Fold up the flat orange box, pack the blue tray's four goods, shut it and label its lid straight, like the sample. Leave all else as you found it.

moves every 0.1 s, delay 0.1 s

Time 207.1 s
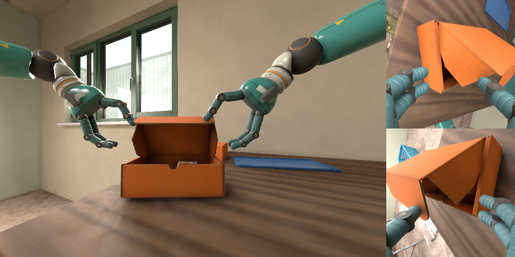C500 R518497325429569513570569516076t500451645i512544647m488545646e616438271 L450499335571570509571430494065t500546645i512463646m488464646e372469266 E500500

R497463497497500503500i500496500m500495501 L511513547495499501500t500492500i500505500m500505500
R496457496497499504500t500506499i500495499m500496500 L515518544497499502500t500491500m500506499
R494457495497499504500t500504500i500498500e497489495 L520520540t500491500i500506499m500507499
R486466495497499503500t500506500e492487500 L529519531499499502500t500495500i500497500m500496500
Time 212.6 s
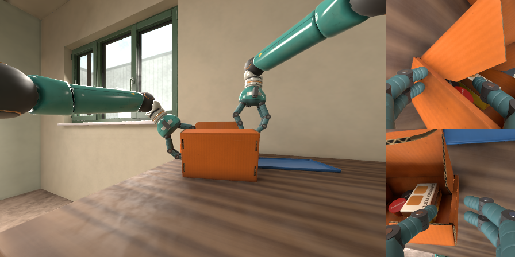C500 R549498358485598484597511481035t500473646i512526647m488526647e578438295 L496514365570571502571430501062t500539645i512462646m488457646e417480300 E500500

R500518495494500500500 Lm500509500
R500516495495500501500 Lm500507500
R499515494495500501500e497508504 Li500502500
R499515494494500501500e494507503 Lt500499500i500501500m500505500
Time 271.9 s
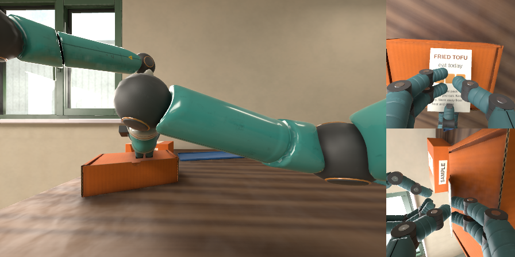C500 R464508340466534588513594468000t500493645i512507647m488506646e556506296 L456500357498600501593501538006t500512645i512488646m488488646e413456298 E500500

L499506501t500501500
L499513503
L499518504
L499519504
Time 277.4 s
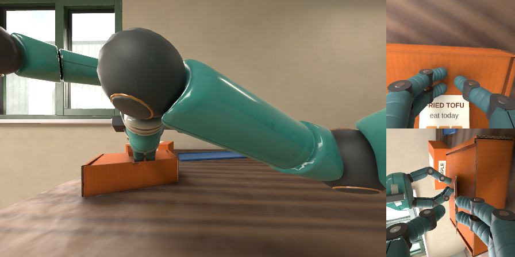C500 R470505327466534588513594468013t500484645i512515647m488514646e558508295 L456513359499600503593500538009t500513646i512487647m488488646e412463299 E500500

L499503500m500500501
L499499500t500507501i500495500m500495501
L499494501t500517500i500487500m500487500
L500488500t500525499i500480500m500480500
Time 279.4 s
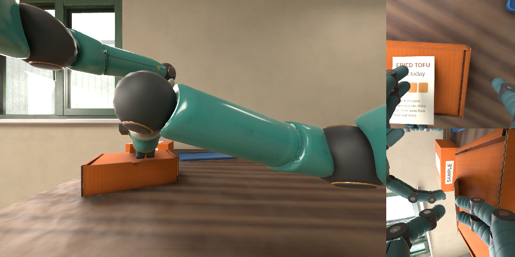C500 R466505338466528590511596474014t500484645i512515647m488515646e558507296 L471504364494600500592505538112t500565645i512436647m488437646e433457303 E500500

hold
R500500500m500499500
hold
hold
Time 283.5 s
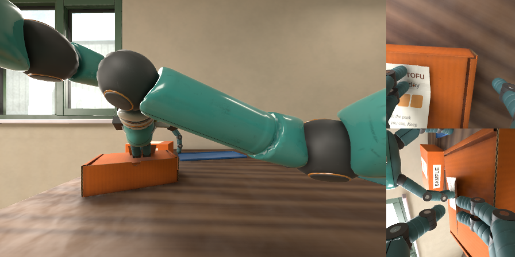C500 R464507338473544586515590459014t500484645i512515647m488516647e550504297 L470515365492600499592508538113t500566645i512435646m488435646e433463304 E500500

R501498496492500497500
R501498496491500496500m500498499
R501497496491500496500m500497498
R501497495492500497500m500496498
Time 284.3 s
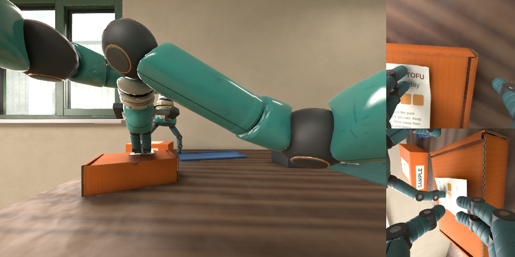C500 R465506335477562575522578442013t500484645i512516647m488514646e546500298 L470515365492600499592508538113t500566645i512435646m488435647e433463304 E500500

hold
Lm500504501
hold
R499501502
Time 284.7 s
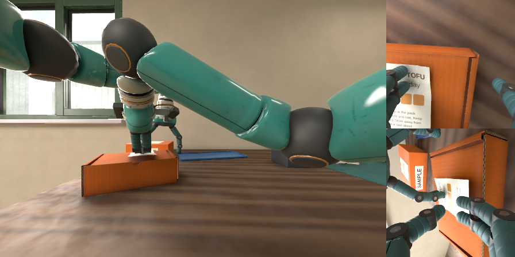C500 R466506336478563574522578441014t500484645i512515647m488515646e546500298 L470515365492600499592508538113t500566645i512435646m488436647e433463304 E500500

R499502502
Li500507502
R500501501
hold
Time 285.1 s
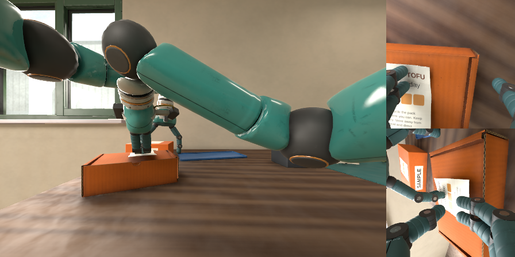C500 R465506336478563574522578441014t500484645i512515647m488515646e546500298 L470515365492600499592508538113t500566645i512435646m488436646e433463304 E500500

hold
R505495495 L499506502
R512489489t500495500i500504500m500505500 L499504502
R522484488t500487500i500512500m500513500 L499502501
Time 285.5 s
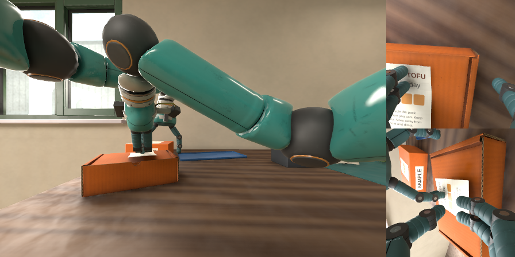C500 R467505334478563574522578441014t500484645i512516647m488515646e547500298 L470515365492600499592508538113t500566645i512436646m488436647e433463304 E500500

R531482491t500479500i500520500m500521500 L499499501t500495501i500508501m500506501
R538481497t500482500i500519500m500519500 L500496501t500488500i500513500m500512500
R540481502e537485506 L501491501t500488500
R540482504e543474507 L500482500i500510499m500510499
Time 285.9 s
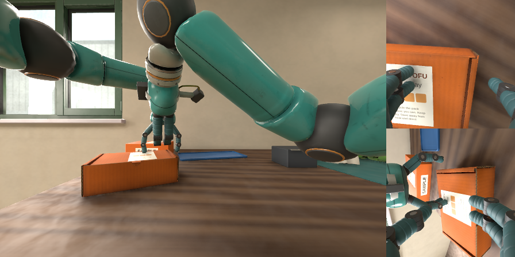C500 R481497331478563574522578441053t500464645i512534647m488535646e555498300 L470513365493600499592506538095t500558646i512446647m488445647e432462304 E500500

R537483504e544470504 L498476500t500495500i500511500m500511500
R529488503e536474501 L495483498t500495500i500512500m500512500
R518493501500500500500e525479500 L492493496500500499500t500493500i500512500m500512500
R508498501e512489500 L490500496t500491500i500512500m500512500
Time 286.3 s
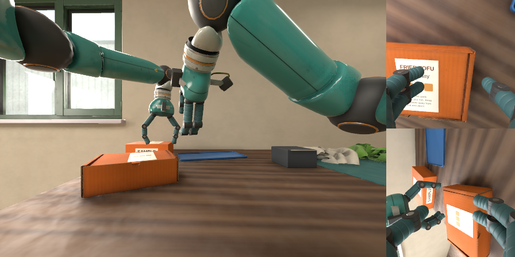C500 R494491332478563575522578441059t500461645i512538647m488538646e573487301 L469506364494600500592505538078t500551645i512457647m488456647e431459303 E500500

Re503495500 L489499496500500499500t500491500i500512500m500512500
L490500496t500491500i500510500m500511500
L490500496500500499500t500489500i500505500m500505500
L491500496t500488500i500504500m500504500
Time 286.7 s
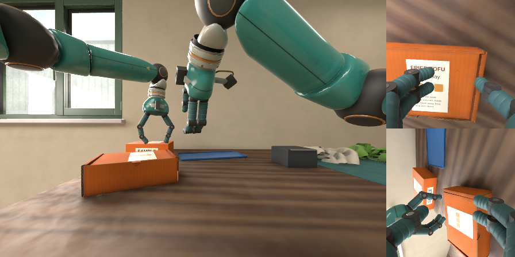C500 R497490332478563575522578441059t500461645i512538647m488538646e576484301 L464505362496600500592504538051t500540645i512471647m488471647e425458302 E500500

L490499496501500499500t500496500i500501500m500501500
L490499496t500495499i500507499m500507499
L490499495500500499500t500497500i500501500m500501500
L490500495t500494499i500504499m500504499
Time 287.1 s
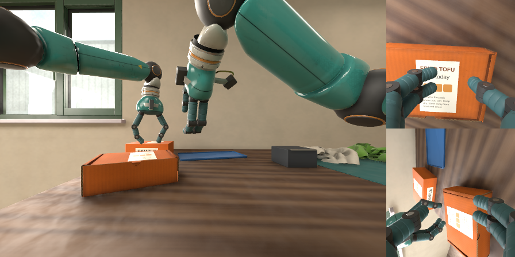C500 R497490332478563575522578441059t500461645i512538647m488538646e576484301 L460505361497600501593502538039t500531645i512476646m488475646e419459301 E500500

L490500496500500499500t500487497i500508498m500509498
L491500497t500499500i500499500m500500499
L493500497t500502501i500496501m500496501
L496500498
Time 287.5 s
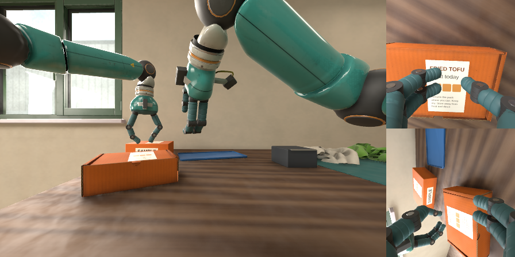C500 R497490332478563575522578441059t500461645i512538647m488538646e576484301 L456505359498600501593501538028t500524644i512479646m488479645e414459299 E500500

hold
L500500500
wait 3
R500500499
hold
R500499499
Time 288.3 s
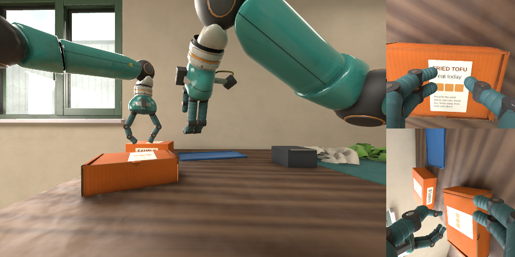C500 R497490332478563575522578441059t500461645i512538647m488538646e576484301 L455505359498600501593501538035t500527645i512475647m488474647e413459299 E500500

hold
hold
hold
L499504500
L499508500
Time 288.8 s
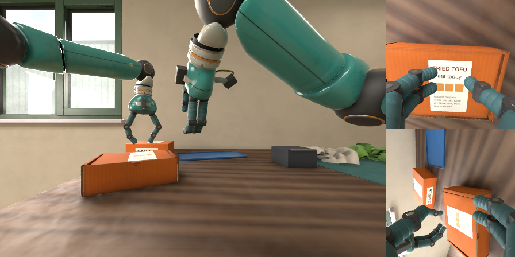C500 R497490332478563575522578441059t500461645i512538647m488538646e576484301 L455505359498600501593501538035t500527645i512475647m488474647e413459299 E500500

L499512500
L500514500
L500512500
L500510500
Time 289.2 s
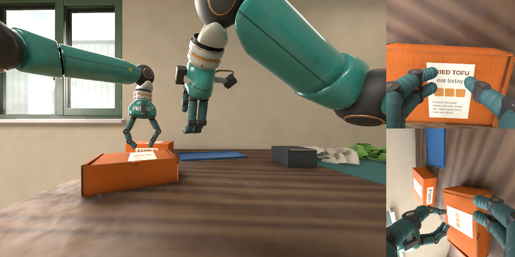C500 R497490332478563575522578441059t500461645i512538647m488538646e576484301 L455509359498600501593501538035t500527645i512475647m488474647e412461299 E500500

L500511500
L501511500
L501507500
L500506500
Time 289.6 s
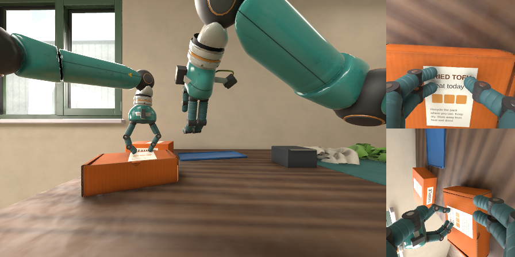C500 R497490332478563575522578441059t500461645i512538647m488538646e576484301 L455513359498600501593501538035t500527645i512474646m488474647e412463299 E500500

R500501501 L500501500t500501501
L501496498
L506492486
L510492475
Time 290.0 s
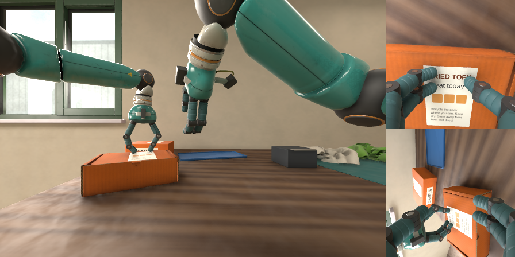C500 R497490332478563575522578441059t500461645i512538647m488538646e576484301 L455513358498600501593502538036t500527646i512474647m488474647e412462299 E500500

L508499477
L505506487e494499497
L502510495
L501511499
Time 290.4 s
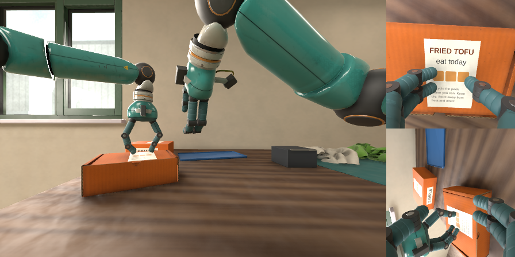C500 R497490332478563575522578441059t500461645i512538647m488538646e576484301 L458512350498600501593501538036t500528646i512474647m488474647e407462297 E500500

L500508500
L500506500
L500501500499500500500
L501496497
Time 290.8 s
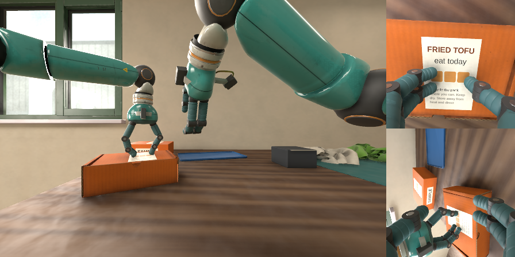C500 R497490332478563575522578441059t500461645i512538647m488538646e576484301 L459514350498600502593501538036t500527645i512474647m488474647e407462297 E500500

L505492486
L510491475
L508498478
L505506487
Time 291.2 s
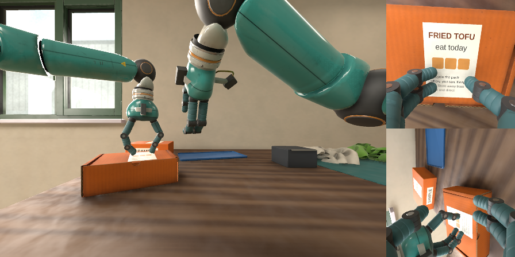C500 R497490332478563575522578441059t500461645i512538647m488538646e576484301 L461511344498600501593501538036t500528646i512474647m488474647e405461296 E500500

L502511495
L501512498
L500507500
hold
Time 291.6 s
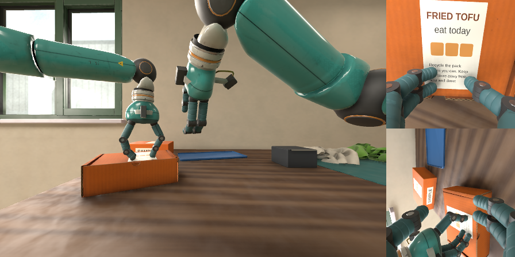C500 R497490332478563575522578441059t500461645i512538647m488538646e576484301 L462514341498600502592501538036t500527646i512474647m488474647e404462295 E500500

L500500500
L499493500t500505500i500496500m500496500
L497480502500500499500t500514500i500487500m500488500
L493470506502500496500t500512500i500488500
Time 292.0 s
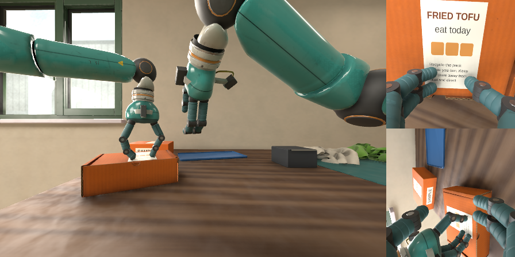C500 R497490332478563575522578441059t500461645i512538647m488538646e576484301 L462513341498600501592501538036t500527646i512474647m488474647e404462295 E500500

L483468515504500491500t500507500i500492500
L472470523505500486500
L467471527506500484500
L468473526507501485500
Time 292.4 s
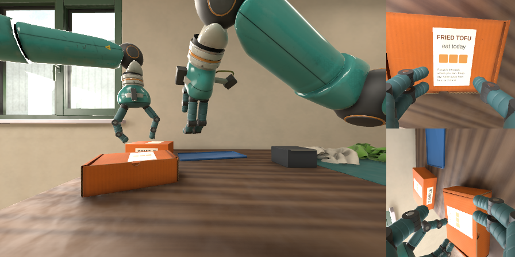C500 R497490332478563575522578441059t500461645i512538647m488538646e576484301 L457501345508600505592491538059t500539646i512463647m488463647e398458291 E500500

L476479520505500488500
L484486513503500492500
L493493507502500496500
hold
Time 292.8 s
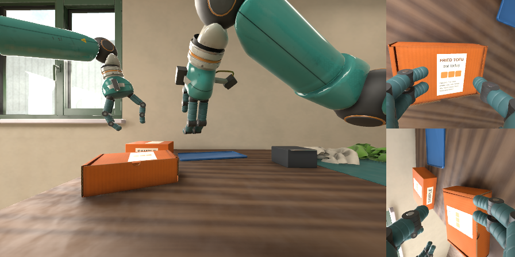C500 R497490332478563575522578441059t500461645i512538647m488538646e576484301 L445490355529595513588468536060t500539646i512462647m488462647e392458287 E500500

hold
hold
hold
L499500500
hold
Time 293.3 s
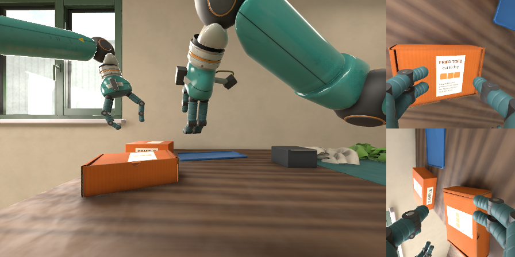C500 R497490332478563575522578441059t500461645i512538647m488538646e576484301 L445490356530594514587467535060t500539646i512462647m488462647e392458286 E500500

hold
hold
hold
hold
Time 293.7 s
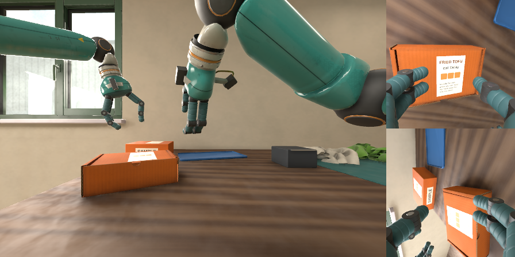C500 R497490332478563575522578441059t500461645i512538647m488538646e576484301 L444490356530594514587467535060t500539646i512462647m488462647e392458286 E500500

hold
hold
hold
hold
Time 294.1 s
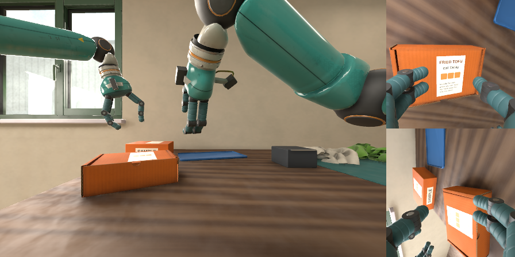C500 R497490332478563575522578441059t500461645i512538647m488538646e576484301 L444490356530594514587467535060t500539646i512462647m488462647e392458286 E500500

done
